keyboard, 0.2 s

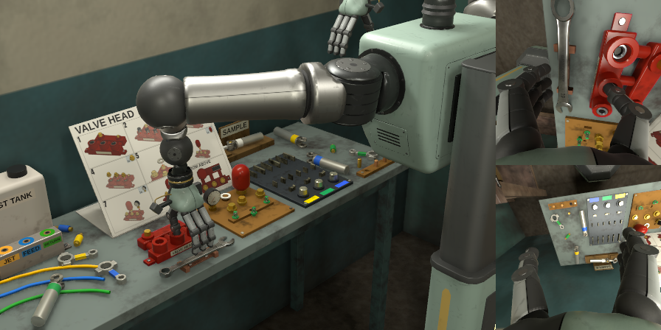R 289 477 1759, 0 100 0, -77 0 -64, 126, tips 0 -75 145, 23 74 147, 0 74 147, -23 74 147. L -166 829 1316, 6 100 -7, -68 10 73, 81, tips 0 49 144, 23 -50 147, 0 -50 147, -23 -51 147. Base. Camera 873, -1 43 90, 100 3 0

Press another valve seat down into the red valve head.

R> a1 L> a2 r14 w1 z8 thumb 0 3 0
